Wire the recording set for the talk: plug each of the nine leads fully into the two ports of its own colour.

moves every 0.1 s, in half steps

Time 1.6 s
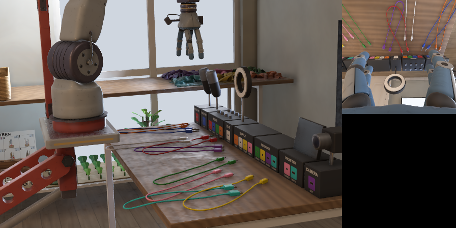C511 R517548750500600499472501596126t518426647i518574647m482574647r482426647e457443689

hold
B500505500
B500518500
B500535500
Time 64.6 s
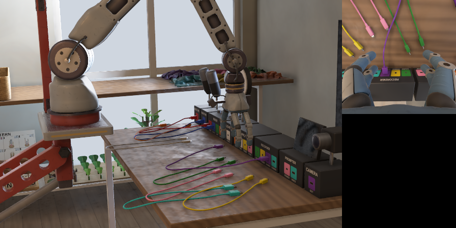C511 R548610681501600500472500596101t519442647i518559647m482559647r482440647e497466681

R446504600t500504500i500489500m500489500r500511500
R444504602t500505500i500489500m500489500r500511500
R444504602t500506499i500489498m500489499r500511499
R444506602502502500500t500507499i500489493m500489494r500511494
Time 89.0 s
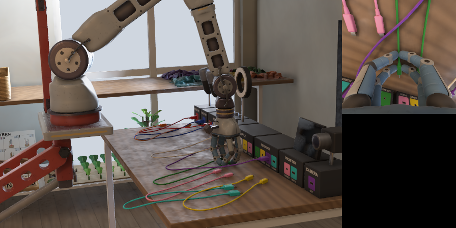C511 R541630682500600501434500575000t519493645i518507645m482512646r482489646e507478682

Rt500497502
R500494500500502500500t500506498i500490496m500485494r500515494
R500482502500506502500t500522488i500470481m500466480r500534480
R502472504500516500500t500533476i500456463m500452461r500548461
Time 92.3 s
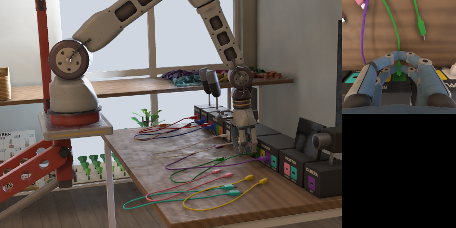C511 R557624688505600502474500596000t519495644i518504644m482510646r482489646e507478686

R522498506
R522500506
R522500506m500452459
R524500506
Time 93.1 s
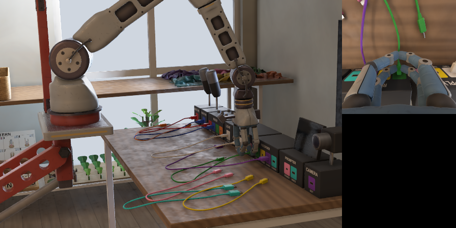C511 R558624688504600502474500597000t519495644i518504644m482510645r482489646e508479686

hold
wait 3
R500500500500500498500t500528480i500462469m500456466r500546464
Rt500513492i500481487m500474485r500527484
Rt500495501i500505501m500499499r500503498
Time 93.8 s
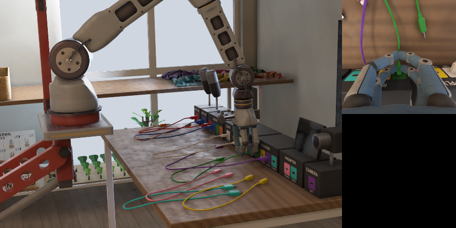C511 R558624688505600502474500597000t519495644i518504644m482510646r482489646e507479686

R502500502t500489502i500513503m500507501r500495500
Rt500488502i500514503m500507501r500494500
Rt499489502i500510502m500507501r500495500
Rt500496501i500504501m500503500
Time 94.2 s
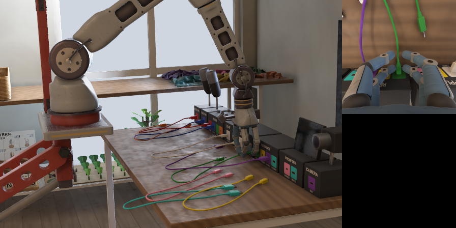C511 R559624689505600502474500597017t519483646i518516646m482516647r482483646e507479687

Rt500501500r500499500
Rm500499500r500501500
R494494498
R484480497
R470470498500494500500t500498500i500502500m500502500r500498500
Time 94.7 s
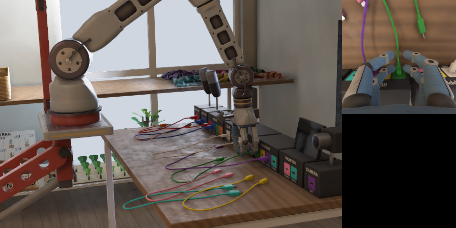C511 R557622688505600502474500597017t519483646i518517647m482517647r482483646e506477686

R454468500500482502500
R440476503498470504500
R433484509498466504500
R433496515498464504500
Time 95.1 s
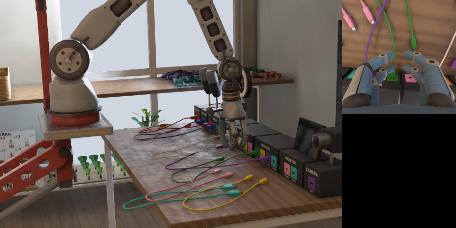C511 R546617689503600501458500591021t519481646i518519647m482519647r482481646e500470687

R435504515498466504500
R443514515498470504500
R453524512498478504500
R469530508
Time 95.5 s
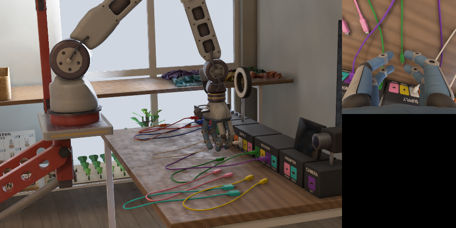C511 R535619692501600500440500580021t519481646i518519647m482519647r482481646e498468689

R486528503500496500500
R496518502
hold
R502502500
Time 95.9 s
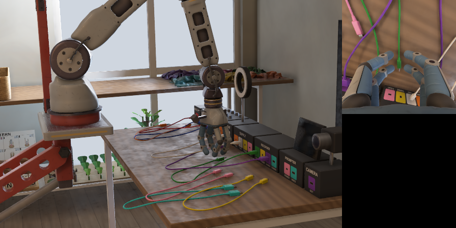C511 R533623692501600500439500579021t519481646i518519647m482519647r482481646e501471690

hold
hold
hold
R498510500
R498522500500500502500t500501500i500498500m500498500r500501500
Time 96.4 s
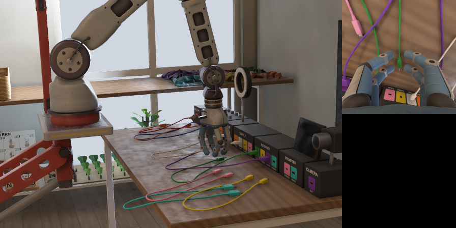C511 R533624692501600500439500579021t519481646i518519647m482519647r482481646e501471690

R498530500t500505500i500495500m500495500r500505500
R500528498i500495500
R500520498t500505500i500495500m500495500r500505500
R500512500t500505500i500495500m500495500r500505500
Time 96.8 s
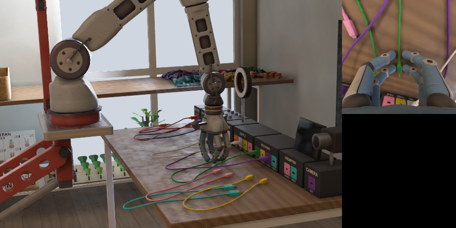C511 R533629692500600500439500579012t519486646i518514647m482514647r482485647e505475690

R500506500t500502500i500498500m500498500r500502500
R500504500t500508496i500486494m500487494r500513494
Rt500517491i500473485m500473485r500527485
Rt500523487i500466478m500465478r500535478
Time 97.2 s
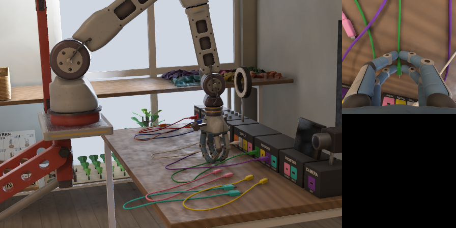C511 R533630692500600500439500579000t519492644i518506644m482511645r482489645e505476690

Rt500522487i500468478m500463476r500537476
R500490500t500529480i500460467m500455465r500545465
R500472500t500531478i500458464m500453462r500547462
R499450514t500531477m500453461r500547461
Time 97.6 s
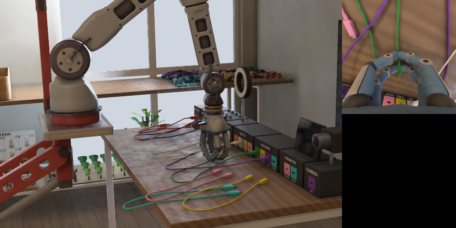C511 R533628692500600500439500579000t519494644i518503643m482510645r482490645e504474690

R495436536500502500500
R491442565500506500500
R488464593500512500500
R487486613500516500500
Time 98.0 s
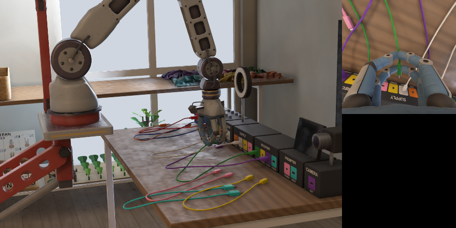C511 R531617704500600500442500581000t519493644i518504643m482510645r482490645e495466697

R486496619500518500500
R486498621500520500500
R484500621502520502500
R484500621502520500500
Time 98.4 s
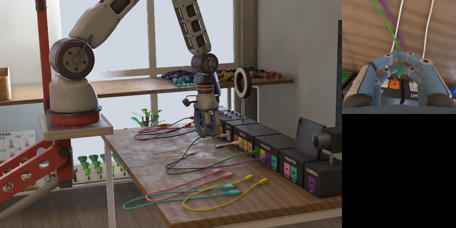C511 R528616728500600499453501588000t519493644i518504643m482510645r482490645e491467713

R484500619502520500500
R486500621502520500500
R486500619502518500500
R487502615502516500500
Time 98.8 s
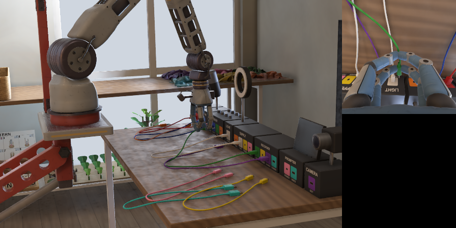C511 R525617752500600500466500594000t519493644i518504643m482510645r482490645e487470727

R487504609502514500500
R492510594
R496522574500504500500
R502530548
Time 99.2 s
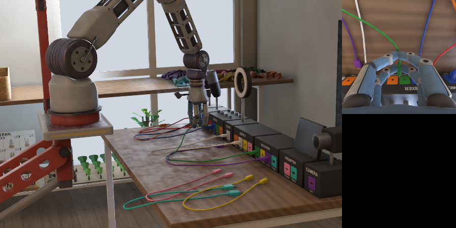C511 R524619771500600500472500596000t519493644i518504643m482510645r482490645e484475738

R506532525
R509522509
R510512503502500500500
R512502503
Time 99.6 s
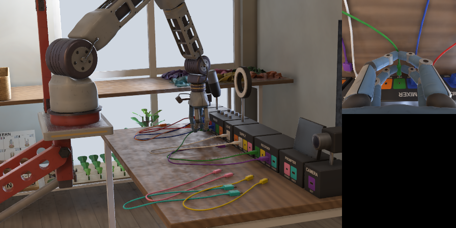C511 R525623775500600500472500596000t519493644i518504643m482510645r482490645e486480741

R512500503
R508500503
R504500500
hold
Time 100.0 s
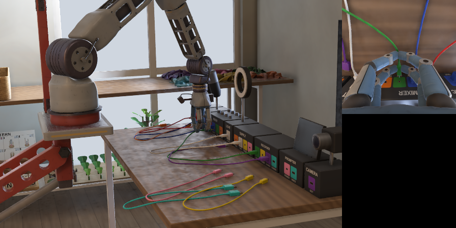C511 R527624775500600500472500596000t519493644i518504643m482510645r482490645e487481741

R502498500
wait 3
R502502500
R504502502500498498500
R508502503500498496500
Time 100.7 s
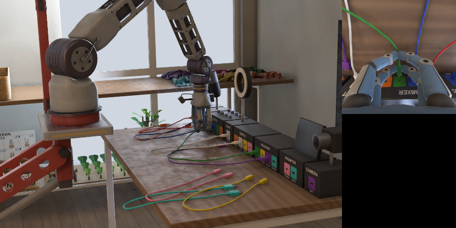C511 R527624775501600500472500596000t519493644i518504643m482510645r482490645e487481741

R508502503
R510502503500500496500
R512500503
R512500503
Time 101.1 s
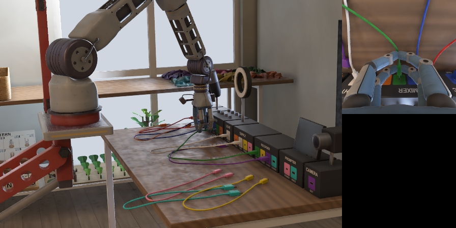C511 R529624776503600501471500596000t519493644i518504643m482510645r482490645e487481742

R512500503
R512500503
R512500505
R514500505
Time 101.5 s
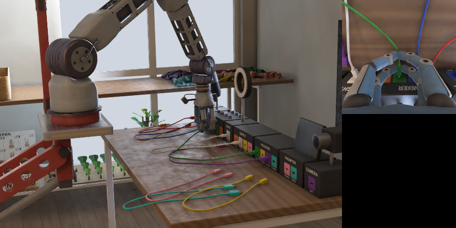C511 R531624776503600500471500596000t519493644i518504643m482510645r482490645e488482742

R516500505
R516500505
R518500505
R522498506
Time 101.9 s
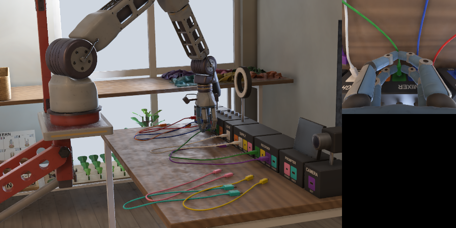C511 R532624777502600500471501596000t519493644i518504643m482510645r482490645e489483742

R523498508
R521500508
R525500508
R527500508502500498500
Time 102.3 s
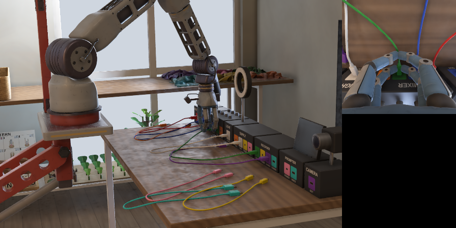C511 R534624777502600500471501596000t519493644i518503643m482510645r482490645e490484742

R500500500502500498500
hold
hold
R504502500
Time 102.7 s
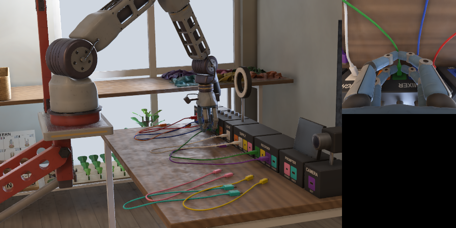C511 R533624777503600500471500596000t519493644i518504643m482511645r482490645e489483741

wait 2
R502500500t500529479i500462469m500455465r500544466
R500500500t500517490i500477486m500469482r500530483
Rt500499500i500501500m500493498r500506498
R502500500t500492503i500512504m500505502r500495502
Rt500491502i500514504m500505501r500495501
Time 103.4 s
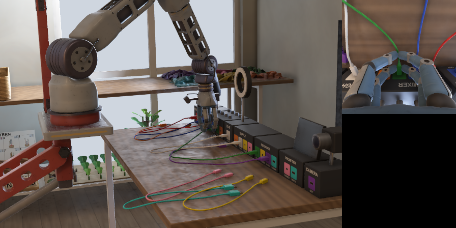C511 R533624777503600500471500596003t519489646i518508645m482513646r482487646e489483741

Rt500491502i500514504m500505501r500495501
Rt500497500i500505501
Rm500501500r500499500
Ri500498500
Rr500501500
Ri500499500
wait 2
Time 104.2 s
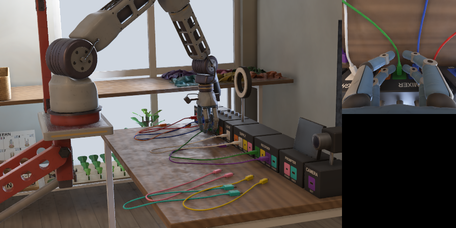C511 R533624777503600500471500596016t519484646i518516647m482515646r482484646e489483741

R490486499
R480468496
R469450491500500502500
R465442489500502504500
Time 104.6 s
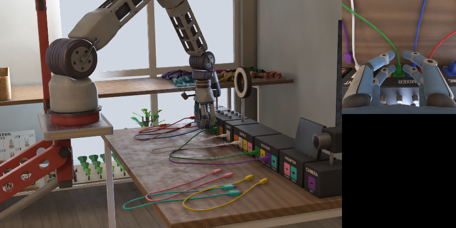C511 R530618776503600501471500596015t519484646i518516647m482516647r482484646e486478740

R465444489500502504500
R473452492500500504500
R484474497
R492490499
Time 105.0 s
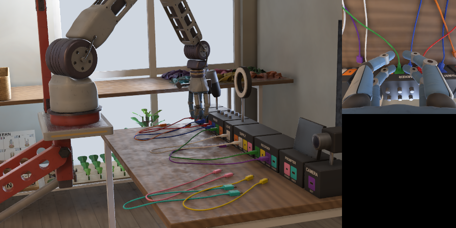C511 R525609774500600501472500596015t519484646i518515647m482516647r482484646e481470736

R500500500
hold
hold
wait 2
Rt500492503i500508503m500508503r500492503
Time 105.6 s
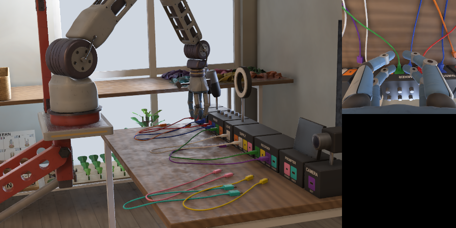C511 R524609774500600500472500596015t519484646i518515647m482516647r482484646e481470736

Rt500473506i500527505m500527505r500473505
Rt500456504i500546503m500546503r500454503
Rt500455498i500550497m500549497r500450497
Rt500465494i500536495m500536495r500464495
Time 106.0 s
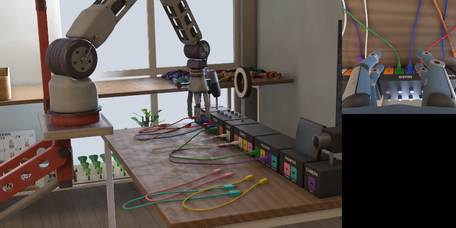C511 R524609774500600500472500596095t519444652i518555652m482555651r482445651e481470736

Ri500519495
hold
hold
R499500482t500505500i500500499m500499499r500500499
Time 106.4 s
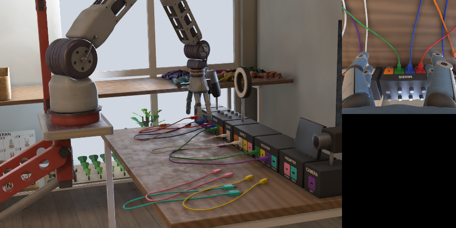C511 R525609774500600500472500596126t519425646i518574647m482574647r482427647e481470736

R501502460t500513500i500495500m500495500r500504500
R502502432t500513500i500492500m500492500r500508500
R501504414t500511500i500490500m500490500r500510500
R502504398500496500500t500507500i500490500m500490500r500511500
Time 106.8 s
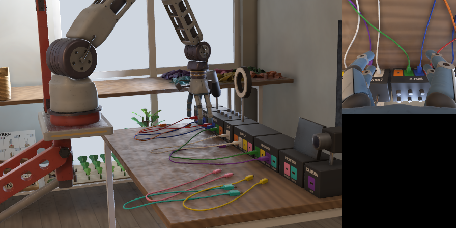C511 R525609763500600501472499596111t519439647i518566647m482566647r482434647e482467730

R503504390500492500500t500505500i500489500m500490500r500511500
R503504384498486500500t500504500i500489500m500490500r500511500
R504504382498484500500t500504500i500489500m500489500r500511500
R504506382498482500500t500505500i500489500m500490500r500511500
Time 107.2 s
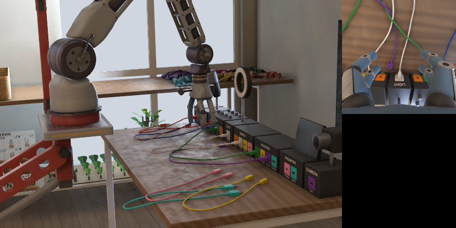C511 R525610740500600501464499593092t519445647i518553647m482553647r482447647e485463718

R504504382500482500500t500506500i500489497m500489498r500511497
R503504384500482500500t500507500i500489493m500489494r500511493
R503504384498482500500t500508499i500489488m500489489r500511488
R505504384498482500500t500508496i500489486m500490486r500510486
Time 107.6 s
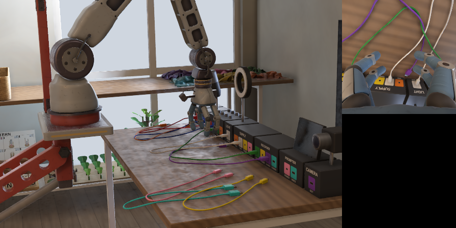C511 R526611716500600501453499588069t519453647i518538641m482539642r482462641e488461704

R506504382498482500500t500508493i500490490m500490489r500510490
R504504382498482500500t500508490i500490495m500490494r500510495
R503504384498482498500t500509488i500490499m500490498r500511499
R505504384498482498500t500510490i500495499m500494499r500506499
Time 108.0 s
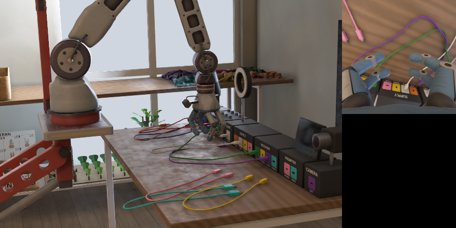C511 R527611696500600501443499582049t519463638i518528631m482529631r482472631e491461690

R503506384498482500500t500509494i500495499m500494499r500506499
R503508384498482500500t500507498i500496500m500495500r500504500
R505512388498484500500t500506500i500496500r500503500
R504530406t500505500m500497500
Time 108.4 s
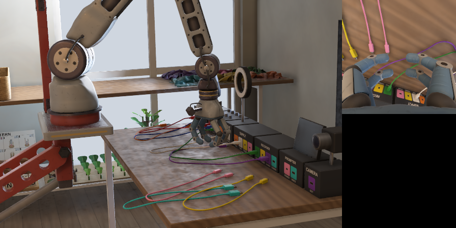C511 R528613670500600501432500574031t519474631i518521631m482521631r482480631e492462674

R504550428t500506500
R501560458t500505498i500494497m500494497r500507497
R502556480t500501500i500499500m500499500r500501500
R500544494
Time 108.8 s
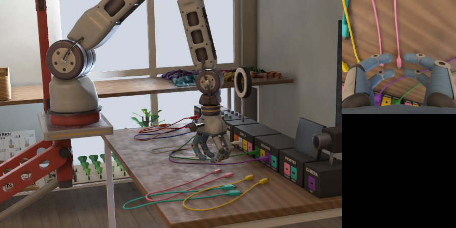C511 R528624660500600501431500573021t519480630i518517629m482517629r482483629e499470666

R500530498500500500500t500501501i500503501
R500514500i500502501
Rm500501500r500499500
hold
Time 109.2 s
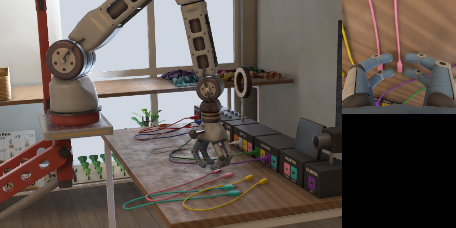C511 R528628659500600501431500573023t519481631i518519631m482519631r482481631e502474665

hold
R498512502
R496524502500498500500t500502500i500498500m500498500r500502500
R498530500t500505500i500495500m500495500r500505500
R498526500
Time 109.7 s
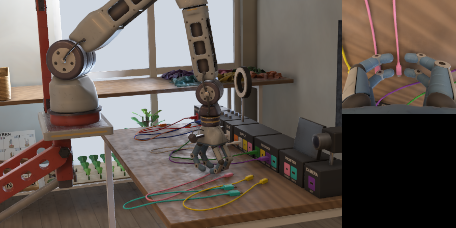C511 R527631660500600501431500572021t519482631i518519631m482519631r482481630e504477665

R500520500t500504500i500495500m500495500r500505500
R500514500t500503500i500495500m500495500r500505500
Ri500495500m500495500r500505500
Rt500503500m500500501r500500501
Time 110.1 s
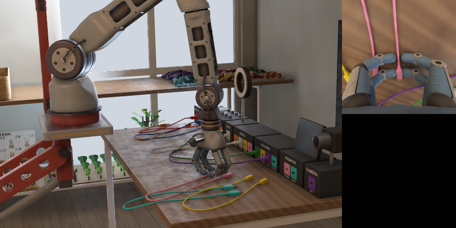C511 R527634659500600501431500572009t519487630i518512630m482513631r482487631e505479665

Rt500498500i500499500m500499500r500501500
Rt500506495i500489493m500487492r500513492
Rt500513490i500479484m500476483r500524483
R500494500t500519485i500473476m500469474r500531474
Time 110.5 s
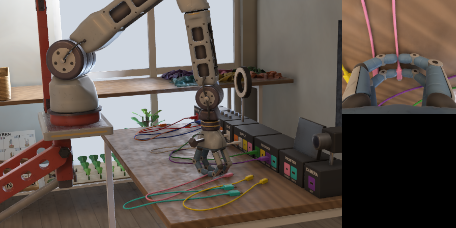C511 R528634659500600501431500572001t519490628i518507628m482512630r482488630e505479664

R500472500t500519487i500474478m500467473r500533473
R505450512500504500500
R514434531500512500500
R525440560500522502500i500473478m500467472r500534472
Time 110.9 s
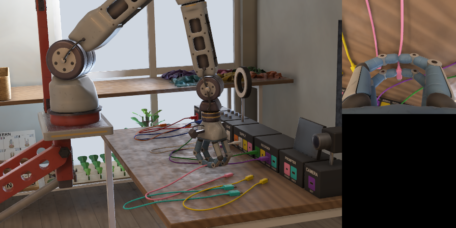C511 R529626662500600501433500574000t519493628i518506627m482512630r482488630e501472668

R535460583500532502500t500518486i500472477m500466471r500535471
R544484602500538500500
R546496606500538500500r500535470
R548500606502538500500
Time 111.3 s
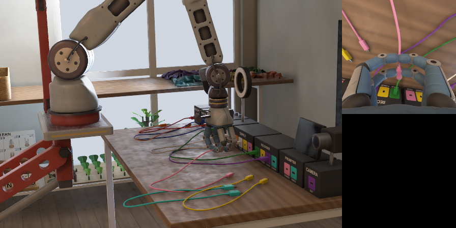C511 R537620680500600500453500588000t520493628i518505627m482512631r482488631e500470682

R546504600502538500500m500466470
R543512588502530500500
R537524567500518500500t499519486
R527530542
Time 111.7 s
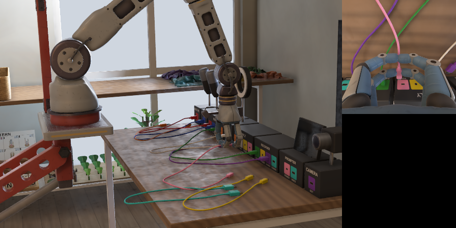C511 R545623698500600500471500596000t519493628i518505627m482512631r482488631e504475694

R516530521
R511522509i500473476
R510512505t499519484i500472474m500465469
R512502503502500498500
